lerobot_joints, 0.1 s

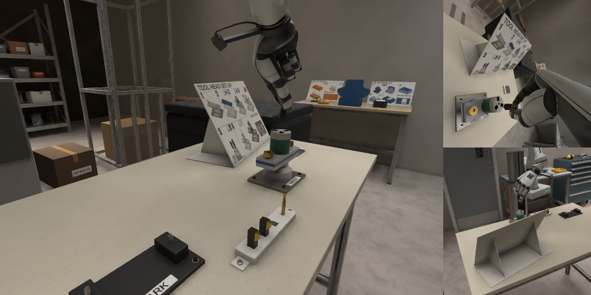R joints 37 25 88 -72 58 35, 498 -536 227, -38 -28 -88, 43 -90 10, 0, tips 22 53 176, 23 81 178, 9 64 89, -14 61 79, -31 59 72. Torso joints 538. Base. Camera 417 90 296, 36 -88 -30, -93 -38 0
{"j1.pos": 37.3, "j2.pos": 25.3, "j3.pos": 88.0, "j4.pos": -72.0, "j5.pos": 58.1, "j6.pos": 35.3, "grip.pos": 0, "thumb_x.pos": 21.6, "thumb_y.pos": 52.7, "thumb_z.pos": 175.9, "index_x.pos": 22.8, "index_y.pos": 80.5, "index_z.pos": 177.6, "middle_x.pos": 9.4, "middle_y.pos": 63.6, "middle_z.pos": 88.8, "ring_x.pos": -14.4, "ring_y.pos": 61.1, "ring_z.pos": 79.2, "little_x.pos": -31.3, "little_y.pos": 59.4, "little_z.pos": 71.8, "t1.pos": 538.0, "forward.pos": 0.0, "left.pos": 0.0, "turn_left.pos": 0.0}

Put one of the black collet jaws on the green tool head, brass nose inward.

{"j1.pos": 37.8, "j2.pos": 24.9, "j3.pos": 92.7, "j4.pos": -81.3, "j5.pos": 50.3, "j6.pos": 36.5, "grip.pos": 0, "thumb_x.pos": 22.4, "thumb_y.pos": 66.7, "thumb_z.pos": 171.3, "index_x.pos": 24.6, "index_y.pos": 68.0, "index_z.pos": 172.8, "middle_x.pos": 9.4, "middle_y.pos": 63.5, "middle_z.pos": 88.6, "ring_x.pos": -14.6, "ring_y.pos": 61.5, "ring_z.pos": 78.7, "little_x.pos": -30.7, "little_y.pos": 59.4, "little_z.pos": 71.8, "t1.pos": 537.9, "forward.pos": 0.1, "left.pos": -0.1, "turn_left.pos": 0.0}
